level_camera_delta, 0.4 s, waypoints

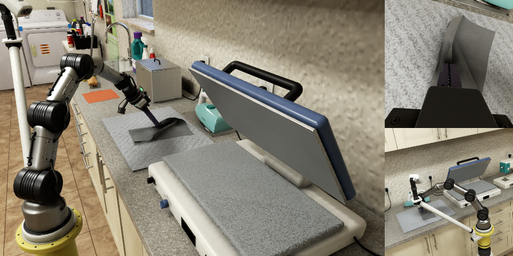R -158 556 1205, 50 84 18, 52 -13 -85, 1. Camera 1509, 0 43 90, 100 0 0

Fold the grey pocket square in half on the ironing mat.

R516496488490475504499
